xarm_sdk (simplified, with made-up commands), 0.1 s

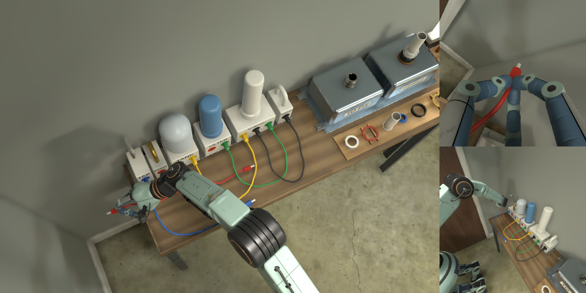R 577 363 132, 16 81 -56, 91 11 41, 2, tips 0 -9 145, 6 3 144, -9 7 146. Base. Camera 173 210 1414, 33 -16 -93, -44 -90 -1
arm.set_servo_cartesian([577.3, 363.4, 132.1, 143.8, -46.0, 124.6])
arm.set_gripper_position(14)
arm.move_thumb(0.0, -9.4, 145.4)
arm.move_index(5.6, 3.3, 144.5)
arm.move_middle(-9.1, 7.1, 146.1)
base.move(0.0, 0.0, 0.0)

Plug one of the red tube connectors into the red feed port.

arm.set_servo_cartesian([575.6, 407.1, 157.3, 140.6, -47.7, 118.1])
arm.set_gripper_position(0)
arm.move_thumb(0.0, -6.7, 144.1)
arm.move_index(2.3, 1.4, 142.6)
arm.move_middle(-3.7, 2.0, 142.6)
base.move(-0.1, -0.1, 0.0)
